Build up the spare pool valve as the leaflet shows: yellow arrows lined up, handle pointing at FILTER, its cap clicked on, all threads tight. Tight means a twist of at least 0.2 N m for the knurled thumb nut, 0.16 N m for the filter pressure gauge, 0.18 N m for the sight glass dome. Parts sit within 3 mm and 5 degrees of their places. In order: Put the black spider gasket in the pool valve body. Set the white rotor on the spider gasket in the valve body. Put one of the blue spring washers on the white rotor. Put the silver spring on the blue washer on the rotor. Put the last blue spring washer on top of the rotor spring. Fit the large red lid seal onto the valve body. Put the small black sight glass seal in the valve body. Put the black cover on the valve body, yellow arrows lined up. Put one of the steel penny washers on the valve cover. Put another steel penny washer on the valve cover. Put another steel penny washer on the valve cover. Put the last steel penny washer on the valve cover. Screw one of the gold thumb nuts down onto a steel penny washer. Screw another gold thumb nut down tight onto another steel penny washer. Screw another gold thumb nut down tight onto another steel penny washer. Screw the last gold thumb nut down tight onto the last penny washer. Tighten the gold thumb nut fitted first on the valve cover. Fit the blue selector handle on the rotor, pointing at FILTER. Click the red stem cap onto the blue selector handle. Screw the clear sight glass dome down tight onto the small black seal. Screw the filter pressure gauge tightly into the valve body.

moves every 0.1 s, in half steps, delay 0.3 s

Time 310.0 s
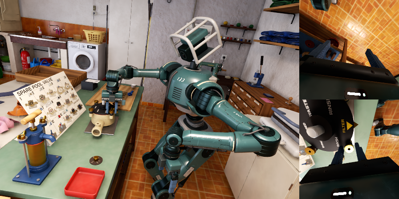C522 R461625482500600500599500517035e472583555 L537650392500600501527500404110e609581377

R500470502500486500500
R500480504500470500500
R501492510500452500500e497476514
R499498514500436498500e499478518
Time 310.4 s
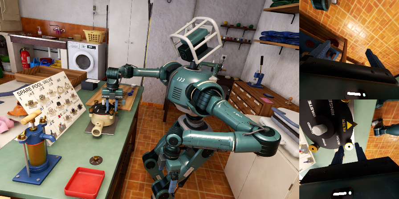C522 R461620482500600500598500519035e472581555 L537650392500600501527500404110e609581377

R499498516500424500500
R499500516500418500500
R499502516500418500500
R499500516500416500500
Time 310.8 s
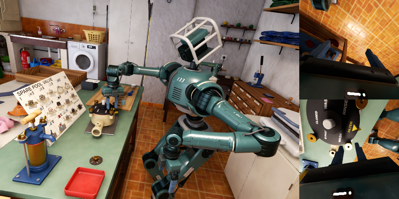C522 R461618485500600500584500554035e472577557 L537650392500600501527500404110e609581377

R501500516500416500500
R501500516500416500500
R499500516500416500500
R499500516500416500500
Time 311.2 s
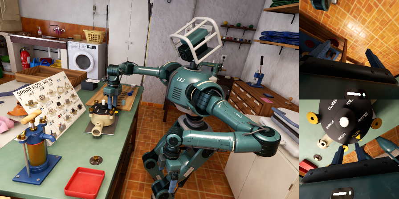C522 R461618488500600500538500593035e472577560 L537650392500600501527501404110e609581377

R501500516500416500500
R501500516500416500500
R499500516500416500500
R499500516500416498500
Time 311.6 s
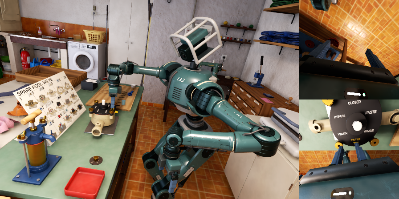C522 R461618491500600500478500598035e472577564 L537650392500600501527501404110e609581377

R501500516500416498500
R501500516500416500500
R501500516500416500500
R499500516500416500500
